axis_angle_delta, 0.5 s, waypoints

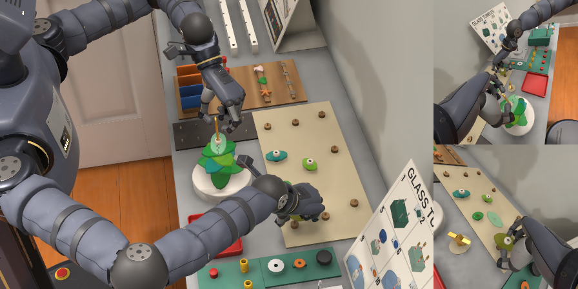R 604 -161 862, -9 15 -98, 86 51 0, 19, tips 17 23 106, 17 70 108, 6 45 63, -10 43 56, -22 41 51. L 455 -3 995, -24 -25 -94, -74 68 1, 16, tips 17 -26 107, 18 -68 108, 7 -44 74, -9 -41 66, -21 -39 60. Camera 459 -1107 2012, -1 72 -69, 99 -7 -8

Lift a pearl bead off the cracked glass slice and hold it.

right position: 0.0 0.0 -2.1; rotation: 0.12 0.07 -0.99 0.7; gripper: 0.4; thumb: 0.1 0.8 -0.3; index: 0.1 -0.9 -0.3; middle: 0.0 0.0 0.0; ring: 0.0 -0.1 0.0; little: 0.1 -0.1 0.0
left position: -0.1 0.0 -4.6; rotation: -0.60 -0.78 0.18 0.1; gripper: 1.6; thumb: 0.0 0.0 0.0; index: 0.0 0.0 0.0; middle: 0.0 0.0 0.0; little: 0.0 0.0 0.0
